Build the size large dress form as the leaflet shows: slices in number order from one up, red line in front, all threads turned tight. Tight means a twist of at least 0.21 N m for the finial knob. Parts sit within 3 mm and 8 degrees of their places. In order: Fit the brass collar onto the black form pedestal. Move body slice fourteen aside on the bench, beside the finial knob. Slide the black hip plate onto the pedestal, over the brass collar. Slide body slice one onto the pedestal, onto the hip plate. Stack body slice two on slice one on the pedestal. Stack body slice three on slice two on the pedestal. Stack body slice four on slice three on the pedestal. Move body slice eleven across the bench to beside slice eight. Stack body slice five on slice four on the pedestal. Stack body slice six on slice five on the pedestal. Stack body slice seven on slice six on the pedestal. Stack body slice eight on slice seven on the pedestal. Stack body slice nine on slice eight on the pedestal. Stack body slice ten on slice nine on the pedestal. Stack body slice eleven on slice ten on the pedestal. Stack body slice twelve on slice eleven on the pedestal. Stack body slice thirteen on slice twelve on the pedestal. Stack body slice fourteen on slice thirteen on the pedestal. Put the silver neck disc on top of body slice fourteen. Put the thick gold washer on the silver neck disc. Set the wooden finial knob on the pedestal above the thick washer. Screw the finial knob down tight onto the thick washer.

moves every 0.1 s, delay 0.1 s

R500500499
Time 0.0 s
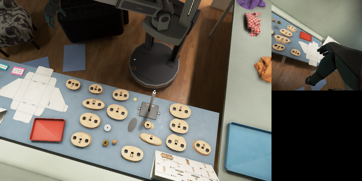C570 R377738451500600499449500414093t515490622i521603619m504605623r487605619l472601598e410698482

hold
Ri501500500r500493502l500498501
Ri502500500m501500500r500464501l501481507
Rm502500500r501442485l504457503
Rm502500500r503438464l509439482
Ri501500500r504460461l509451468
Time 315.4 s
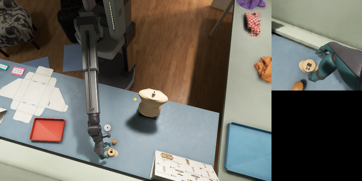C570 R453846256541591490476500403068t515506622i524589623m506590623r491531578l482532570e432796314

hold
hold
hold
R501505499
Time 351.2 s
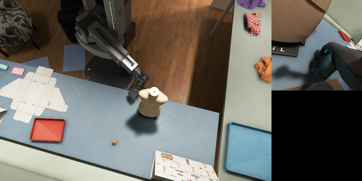C570 R501859361500600500432500427000t518533604i519564605m507532571r492529565l483531557e498802399

R502457502500498499500t500505498i500494497m500500499r499500498
R504450503499497499500
R506447504499496499500
R506446503500495499500
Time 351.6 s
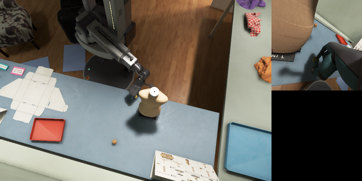C570 R502841362501600499434500425000t518534604i518564605m507533570r492529565l483531557e497788401

R504445502500495499500
R502445500499495499500
R501445498499494499500
R500445497499494499500
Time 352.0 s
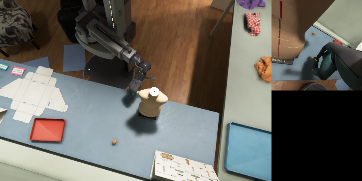C570 R504817363503600499440501420000t518534604i518564605m507533570r492529565l483531557e496769403

R499446496499494499500
R498446495499494499500
R498446495500494499500
R498445494499494498500
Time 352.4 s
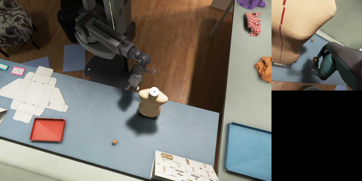C570 R504794361504600498448501415000t518534604i518564605m507533570r492529565l483531557e494750403

R498446493499494498500
R497445492499494499500
R497445491499494499500
R498446491499494499500
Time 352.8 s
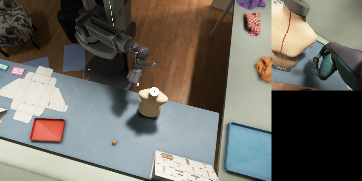C570 R504771358507600497455501410000t518534604i518564605m507533570r492529565l483531557e491731402

R498445490499494499500
R498446488499494499500
R499447487499494498500
R501448485500494498500
